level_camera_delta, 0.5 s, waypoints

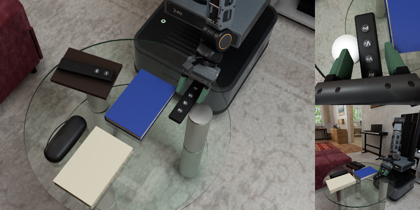R 120 1149 684, -36 73 -58, -85 0 53, 62. Camera 1187, 1 87 49, 100 -2 0

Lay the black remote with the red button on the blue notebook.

R500512500500500500500
